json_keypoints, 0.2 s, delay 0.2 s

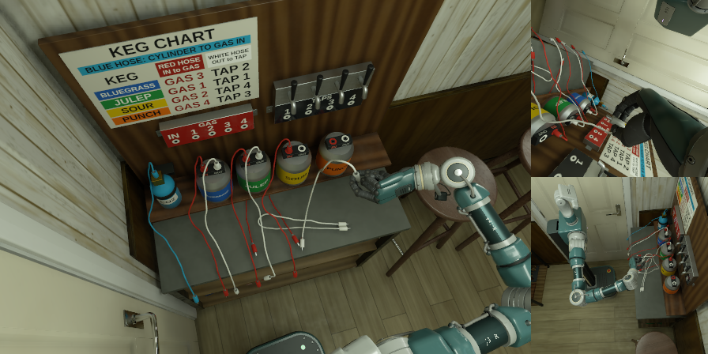R 475 -307 1216, 81 44 -40, -52 85 -12, 10, tips 16 35 123, 24 60 124, 6 60 124, -10 43 56, -22 42 51. Base. Camera 185 48 2057, 40 -14 -91, -34 -94 0
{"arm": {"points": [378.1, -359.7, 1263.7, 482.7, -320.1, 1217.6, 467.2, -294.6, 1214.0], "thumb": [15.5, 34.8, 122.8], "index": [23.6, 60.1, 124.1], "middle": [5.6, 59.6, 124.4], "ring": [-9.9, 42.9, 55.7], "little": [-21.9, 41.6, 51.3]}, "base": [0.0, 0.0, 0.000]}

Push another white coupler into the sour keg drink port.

{"arm": {"points": [393.5, -350.3, 1341.3, 495.7, -309.7, 1292.5, 485.5, -292.7, 1289.3], "thumb": [16.8, 56.9, 113.8], "index": [21.9, 49.4, 120.0], "middle": [5.5, 49.2, 119.5], "ring": [-10.0, 43.2, 55.5], "little": [-21.5, 41.6, 51.3]}, "base": [-0.1, -0.1, 0.000]}
